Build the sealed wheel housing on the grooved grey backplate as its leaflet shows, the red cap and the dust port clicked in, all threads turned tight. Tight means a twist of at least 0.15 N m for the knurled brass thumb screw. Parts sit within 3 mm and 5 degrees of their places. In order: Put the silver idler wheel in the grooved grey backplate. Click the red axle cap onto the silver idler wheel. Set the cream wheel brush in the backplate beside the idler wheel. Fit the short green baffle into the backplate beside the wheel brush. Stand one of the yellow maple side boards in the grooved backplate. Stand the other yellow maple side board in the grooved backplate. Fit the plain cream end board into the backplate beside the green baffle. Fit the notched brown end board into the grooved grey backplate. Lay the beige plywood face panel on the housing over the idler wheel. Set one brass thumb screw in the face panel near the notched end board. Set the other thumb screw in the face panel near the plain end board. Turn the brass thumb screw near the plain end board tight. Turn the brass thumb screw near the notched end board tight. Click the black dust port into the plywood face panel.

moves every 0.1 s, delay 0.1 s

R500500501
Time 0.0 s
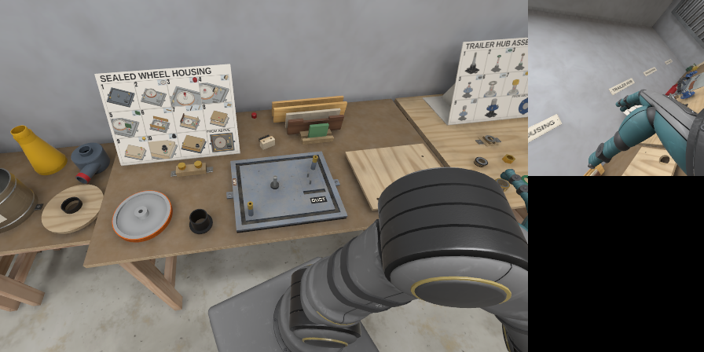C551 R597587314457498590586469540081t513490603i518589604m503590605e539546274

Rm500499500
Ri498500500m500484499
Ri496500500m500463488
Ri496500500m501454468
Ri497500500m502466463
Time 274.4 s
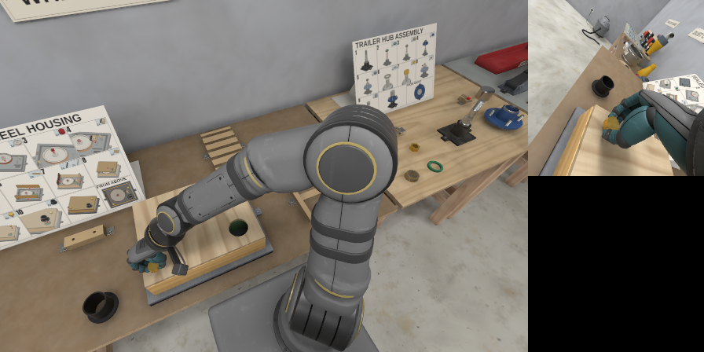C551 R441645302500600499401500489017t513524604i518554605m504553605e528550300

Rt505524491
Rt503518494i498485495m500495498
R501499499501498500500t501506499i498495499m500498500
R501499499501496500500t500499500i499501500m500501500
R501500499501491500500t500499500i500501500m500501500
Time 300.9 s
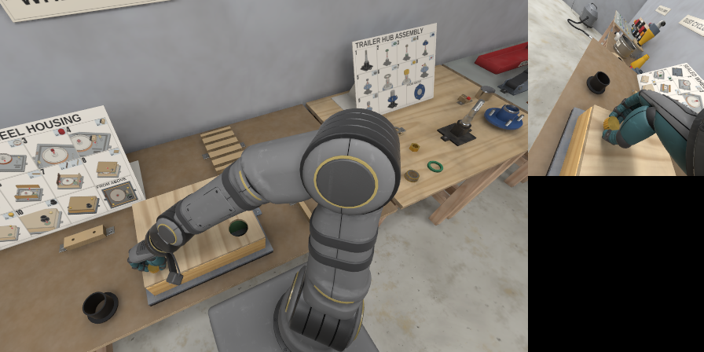C551 R441646302500600500400500501020t512523604i517556605m503554605e526548296

R500499500500468500500t500498500i500502500m500503500
R500499500500451500500t500496500i500503500m500504500
R500499501500437500500m500502500
R501500502500431500500i500501500
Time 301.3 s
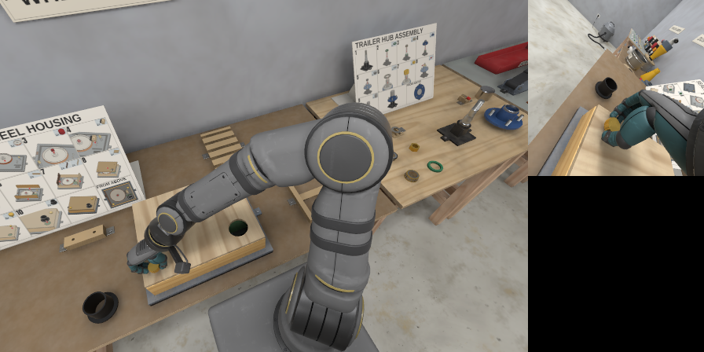C551 R441646302500600500403500475025t512521604i517559605m503558605e529553307

R501501502500429500500i501500500m500501500
R501502502500428500500t501499500i501500500m501502500
R501501501500428500500
R501501501500428500500
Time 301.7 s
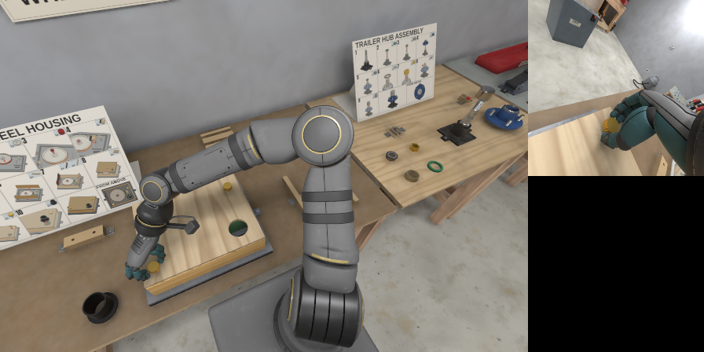C551 R441646302500600500446500416028t512519604i517560605m503559605e526571328

R501500501500428499500
R501500500500428499500
R501499500500428499500
R501499500500428500500
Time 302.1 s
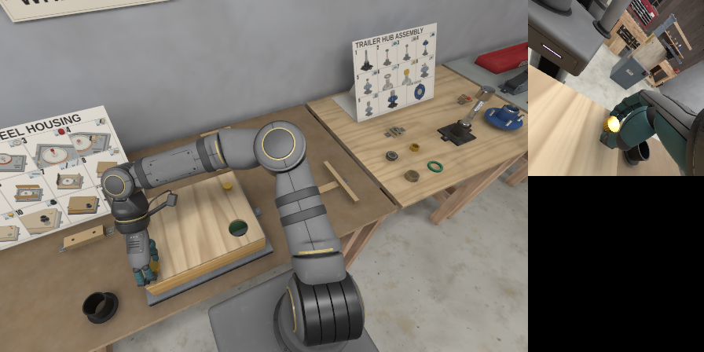C551 R441646302500600500520500402029t513518604i517560605m504560605e509583332

R501498500500428500500i500501500
R501498500501431500500
R501498500501449499500
hold
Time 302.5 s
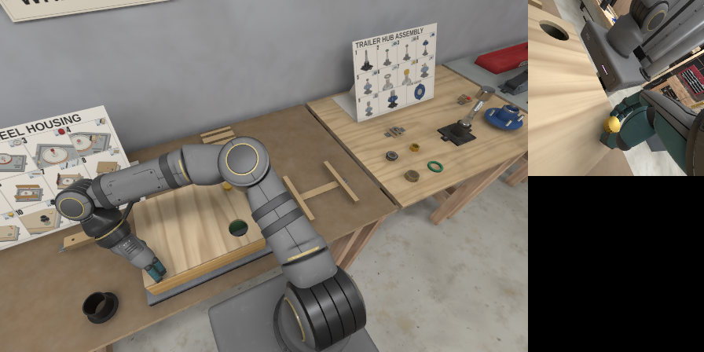C551 R441646302499600499582500443030t513518604i518561605m504560605e495587327

hold
hold
hold
hold
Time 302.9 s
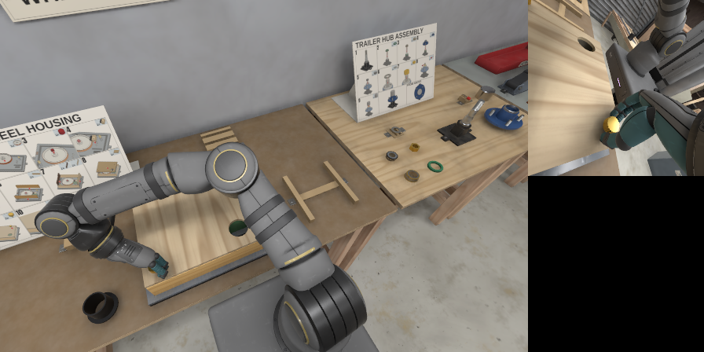C551 R441646302500600500594500466030t513518604i518561605m504560605e491587324

R501499500500501501500t500504501i500494500m500496501
R501499500500502501500
R501499500500504500500t500505500i500494500m500495500
R501499501500506500500t500506500i500496500m500495500
R501500501500511500500t501510497i500493498m500497499
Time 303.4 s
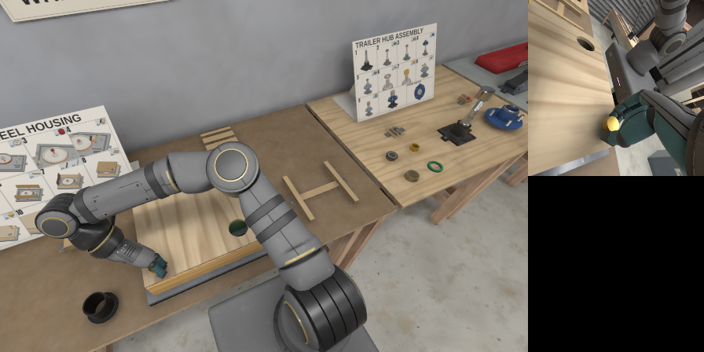C551 R441646302500600500594500465022t513521605i518556606m504557606e491587325

R501500501500519500500t502518494i500488496m500496498
R501500500500532500500t503523491i499485494m500495497
R501499500500544500500i499485494m500495497
R501499500500552500500t504525490i499483493m500493497
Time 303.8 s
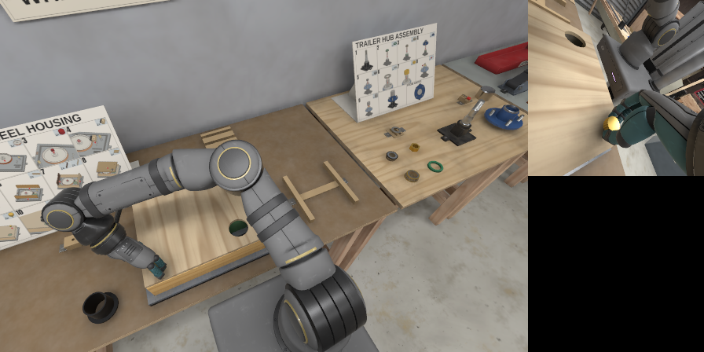C551 R441646302500600501586500449017t512524604i518554605m504553604e493587326

R501499500499553500500t504526490i499482493
R501499500499540500500t505526490
R501499500499524500500
hold
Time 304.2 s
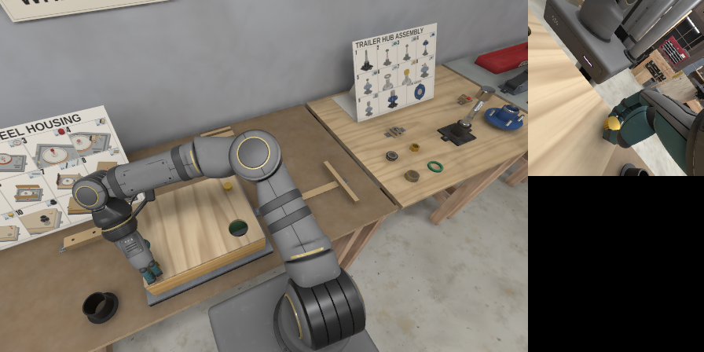C551 R441646302500600500548500412017t511524604i518554605m503553604e502584330

hold
hold
hold
R501499500500508501500
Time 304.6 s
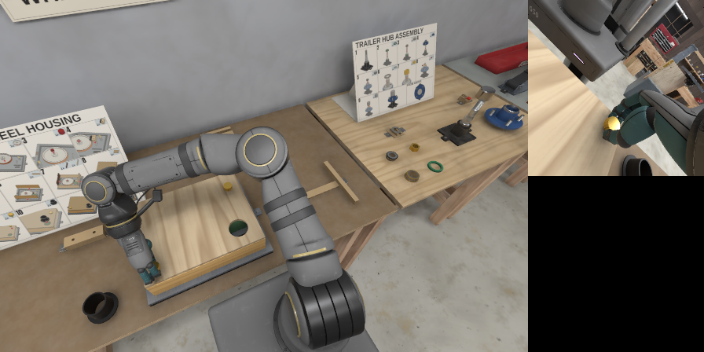C551 R441646302501600500540500409017t511524604i518554605m503553604e504584330

R501499500500516501500
R501499500500526500500
R501499500500532500500t507527489m501494498
R501499500500535500500
